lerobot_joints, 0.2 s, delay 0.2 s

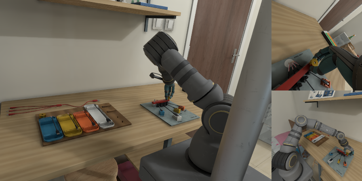R joints -33 52 -69 102 34 32 31, 494 -226 50, 0 1 -100, 31 -95 -1, 19, tips 12 23 104, 21 55 105, 5 54 105. Torso joints 474. Base. Camera -179 476 409, 77 -54 -33, -55 -83 9
{"j1.pos": -32.8, "j2.pos": 51.7, "j3.pos": -68.8, "j4.pos": 102.4, "j5.pos": 33.8, "j6.pos": 32.1, "j7.pos": 31.4, "grip.pos": 24, "thumb_x.pos": 12.0, "thumb_y.pos": 22.9, "thumb_z.pos": 104.0, "index_x.pos": 20.5, "index_y.pos": 55.0, "index_z.pos": 104.9, "middle_x.pos": 5.2, "middle_y.pos": 54.2, "middle_z.pos": 104.6, "t1.pos": 473.9, "forward.pos": 0.0, "left.pos": 0.0, "turn_left.pos": 0.0}

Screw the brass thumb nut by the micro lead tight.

{"j1.pos": -20.9, "j2.pos": 75.1, "j3.pos": -78.0, "j4.pos": 67.8, "j5.pos": 34.5, "j6.pos": 82.4, "j7.pos": 89.0, "grip.pos": 5, "thumb_x.pos": 16.1, "thumb_y.pos": 34.1, "thumb_z.pos": 101.0, "index_x.pos": 19.5, "index_y.pos": 49.4, "index_z.pos": 103.4, "middle_x.pos": 5.6, "middle_y.pos": 51.9, "middle_z.pos": 104.1, "t1.pos": 474.0, "forward.pos": 0.0, "left.pos": 0.0, "turn_left.pos": 0.0}
